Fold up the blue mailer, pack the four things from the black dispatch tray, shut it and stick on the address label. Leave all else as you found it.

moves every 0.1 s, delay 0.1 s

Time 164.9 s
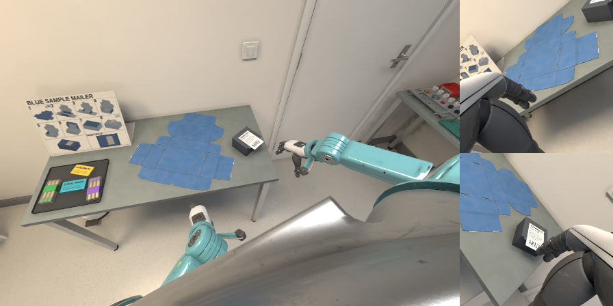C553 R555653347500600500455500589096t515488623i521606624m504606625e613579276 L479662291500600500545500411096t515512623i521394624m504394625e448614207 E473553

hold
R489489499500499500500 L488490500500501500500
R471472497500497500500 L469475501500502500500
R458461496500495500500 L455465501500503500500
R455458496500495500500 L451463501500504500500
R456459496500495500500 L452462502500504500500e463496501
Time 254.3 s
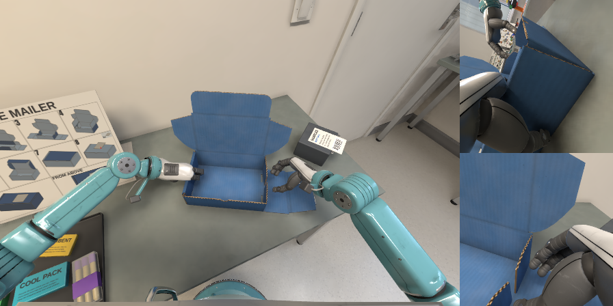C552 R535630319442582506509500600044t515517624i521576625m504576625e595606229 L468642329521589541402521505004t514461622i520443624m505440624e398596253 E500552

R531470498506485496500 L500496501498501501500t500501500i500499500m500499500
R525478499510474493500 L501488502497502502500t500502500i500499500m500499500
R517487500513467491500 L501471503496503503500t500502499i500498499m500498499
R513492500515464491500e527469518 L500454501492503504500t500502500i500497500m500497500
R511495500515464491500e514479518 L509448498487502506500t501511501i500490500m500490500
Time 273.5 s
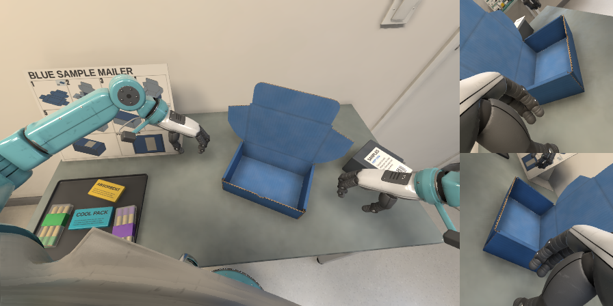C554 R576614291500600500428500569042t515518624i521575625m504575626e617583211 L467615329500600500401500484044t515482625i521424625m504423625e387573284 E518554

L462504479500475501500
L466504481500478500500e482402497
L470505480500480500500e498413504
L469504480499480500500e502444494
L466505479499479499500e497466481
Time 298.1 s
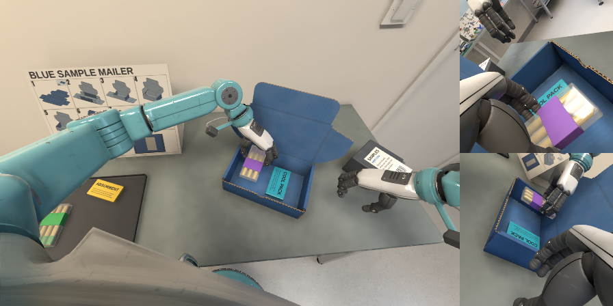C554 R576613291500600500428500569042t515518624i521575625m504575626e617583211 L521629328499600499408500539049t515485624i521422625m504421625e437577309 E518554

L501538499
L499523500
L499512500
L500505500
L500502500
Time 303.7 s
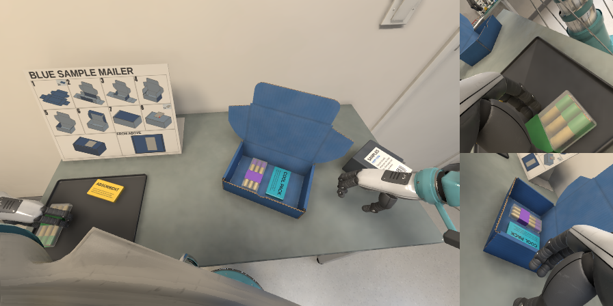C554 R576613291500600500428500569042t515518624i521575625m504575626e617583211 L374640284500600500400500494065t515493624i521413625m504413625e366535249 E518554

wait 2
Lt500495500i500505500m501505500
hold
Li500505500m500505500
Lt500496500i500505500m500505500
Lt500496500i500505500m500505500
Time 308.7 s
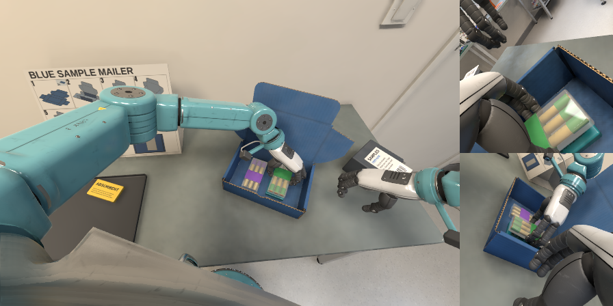C554 R576613291500600500428500569042t515518624i521575625m504575626e617583211 L539635316500600500408500540049t515486624i521422625m504422625e452567314 E518554

hold
hold
hold
Lt500490499i500506500m500504500
Lt499500500i500501500m500501500
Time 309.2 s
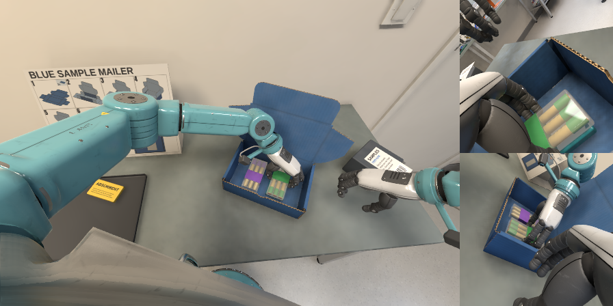C554 R576613291500600500428500569042t515518624i521575625m504575626e617583211 L539637317500600500408500540049t515486624i521422625m504422625e452568313 E518554

Lt500501500i500499500m500499500
Lt500502500i500499500m500498500
Lt500501500i500498500m500497500
Lt500502500i500497500m500497500
Lt500506500i500493500m500494500
Lt500505500
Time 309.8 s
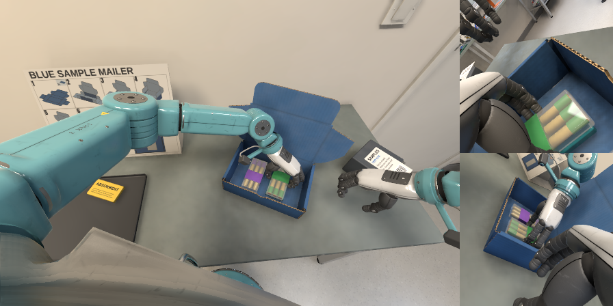C554 R576613291500600500428500569042t515518624i521575625m504575626e617583211 L539637317500600500408500540055t515489624i521420625m504418625e452568313 E518554

hold
hold
L500486500
L499460501t501500500
L487448505500498500500
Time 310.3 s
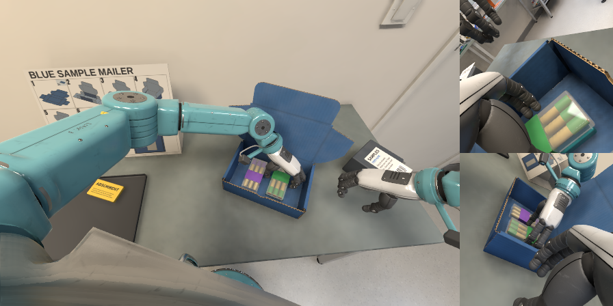C554 R576613291500600500428500569042t515518624i521575625m504575626e617583211 L539634316500600500408500540065t514493624i521414625m504414625e451567314 E518554

L468455510500496500500e462472510
L452472515499494500500e450479505
L443488518499492500500
L439498518499491501500
L437500519500492501500
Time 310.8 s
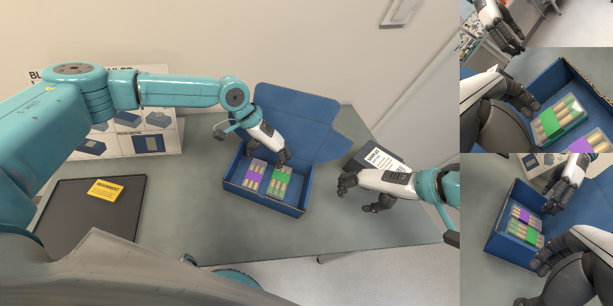C554 R576613291500600500428500569042t515518624i521575625m504575626e617583211 L518616323501600500404501530065t515494624i521414625m504414625e424555316 E518554

L437500519500492500500e447493483
L437501518499491500500e450492479
L438503514499488500500e452493475
L437505508500485501500e451492469
L436508500500481501500e452491463
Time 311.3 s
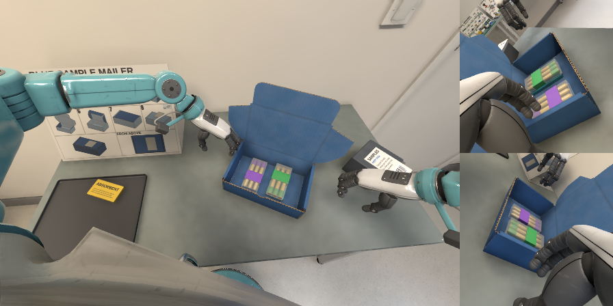C554 R576613291500600500428500569042t515518624i521575625m504575626e617583211 L484616332501600500401501511065t515494624i521414625m504414625e396551303 E518554

L437511493499476500500e453488457
L438513488499473500500
L438513486500472501500
L439512484500470501500
L439511480500468500500
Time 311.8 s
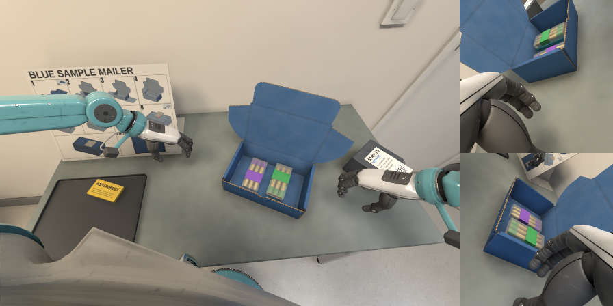C554 R576613290500600500428500569042t515518624i521575625m504575626e617583211 L453622328500600500405500470065t515494624i521414625m504414625e377545283 E518554

L440509478500466500500
L440508476500465501500
L441507474499464501500e489485446
L441506474500463500500e493498438
L451505478500468500500e497505444
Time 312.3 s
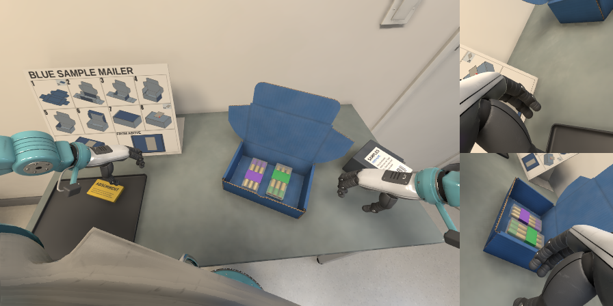C554 R576613291500600500428500569042t515518624i521575625m504575626e617583211 L417627314500600500447499415065t515494624i521414625m504414625e366535248 E518554

L468504485500479500500
L483503493500489500500
L493502497
hold
L500500500
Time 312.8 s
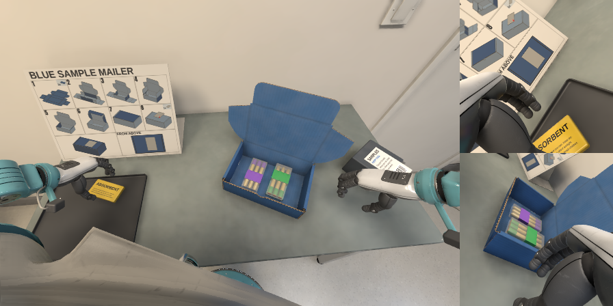C554 R576614291500600500428500569042t515518624i521575625m504575626e617583211 L405628309501600500473500404065t515494624i521414625m504414625e367537237 E518554

hold
L500507500
L500521499
L500527499
L500524500
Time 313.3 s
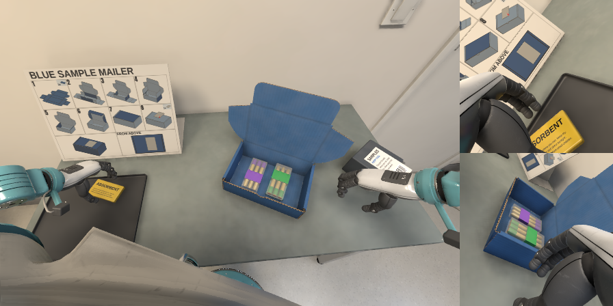C554 R576613291500600500428500569042t515518624i521575625m504575626e617583211 L405636308500600500472500404065t515494624i521414625m504414625e367542239 E518554

L500517500
L500512500
L500507500
hold
hold
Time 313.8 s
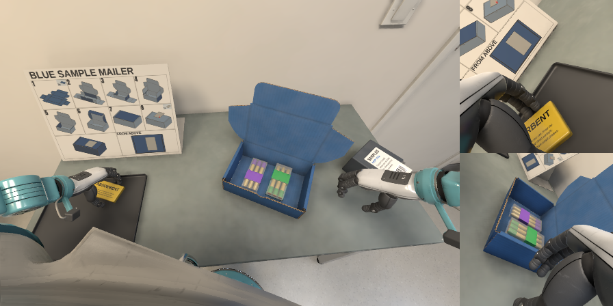C554 R576613291500600500428500569042t515518624i521575625m504575626e617583211 L405641309500600500472500404065t515493624i521414625m504414625e367546240 E518554

Lt500497500i500503500m500503500
Lt500495500i500505500m500505500
Lt500495500
Lt500495500i500505500m500505500
Lt500496500i500505500m500505500
Lt500496500i500505500m500505500
Lt499500500i501500500m501500500
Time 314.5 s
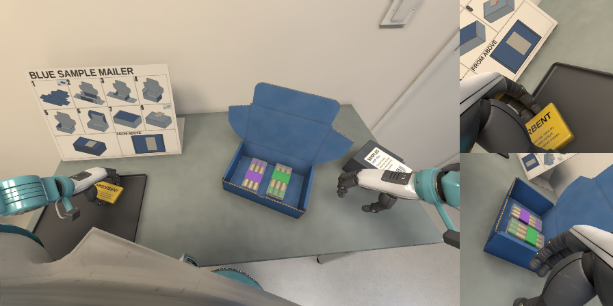C554 R576613291500600500428500569042t515518624i521575625m504575626e617583211 L405641309500600500472500404053t515488624i521421625m504420625e367546240 E518554

Lt500493500i500503500m500501500
Lt501485498i500508499m500503499
Lt501480497i499512498m500506499
hold
L500499500t501481497i500514498m500508498
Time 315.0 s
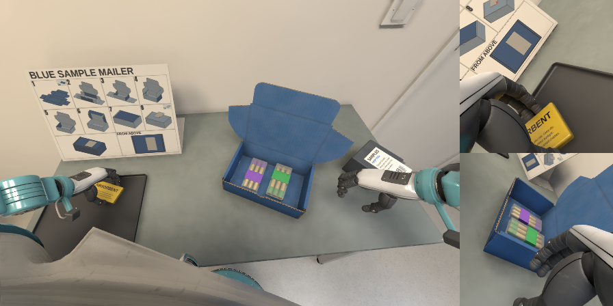C554 R576613291500600500428500569042t515518624i521575625m504575626e617583211 L405641308500600500472500404050t515486624i521421625m504420625e367546240 E518554

L500492500
L502482501500501500500
L511472506500511500500m500508499
L524468513500523500500e499468528
L542476521499530500500e502478546
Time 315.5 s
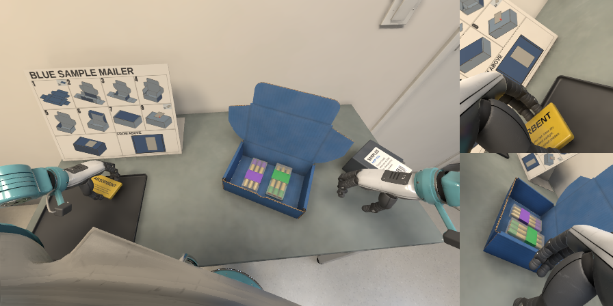C554 R576613291500600500428500569042t515518624i521575625m504575626e617583211 L410631311500600500457500410050t515486624i521422625m504421625e366536245 E518554

L554486527500532500500
L559492529500533500500
L559493528500532500500
L560490524500532499500
L561488521500531499500
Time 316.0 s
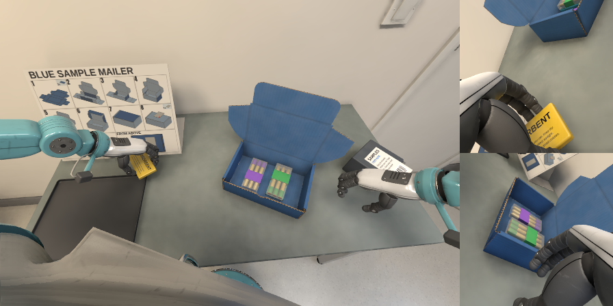C554 R576613291500600500428500569042t515518624i521575625m504575626e617583211 L437625324500600499417499445050t515486624i521422625m504421625e370539268 E518554

L562486517501530499500
L562486514501529500500
L562486513501528500500
L563487510500527500500e546516546
L563490502500523500500e549512541
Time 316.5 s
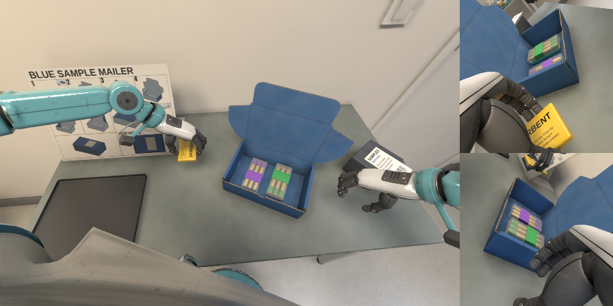C554 R576613291500600500428500569042t515518624i521575625m504575626e617583211 L471618332500600500400500496050t515486624i521422625m504421625e386553293 E518554

L563494493501520500500e549511534
L562498485501517499500e549511528
L561501481500514499500e549510523
L560506478500512500500e551510518
L555513479500511500500e551513513
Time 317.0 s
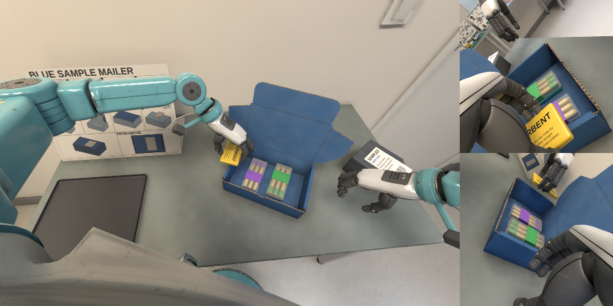C554 R576613291500600500428500569042t515518624i521575625m504575626e617583211 L504617326500600500405500530050t515486624i521422625m504421625e413559311 E518554

L539532485500508499500e539520504
L520549492501504499500
L506543497
L501527499
L500513500500500500500
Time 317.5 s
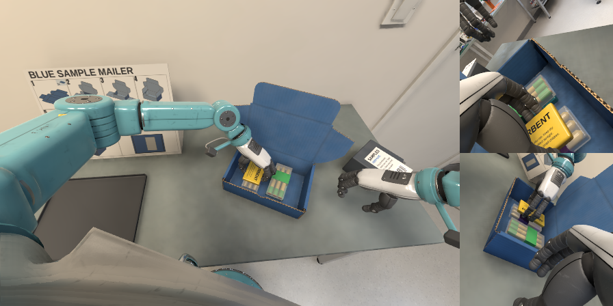C554 R576613291500600500428500569042t515518624i521575625m504575626e617583211 L519635320500600500408500539050t515486624i521422625m504421625e432570312 E518554

L500506501
hold
L499501500
hold
hold
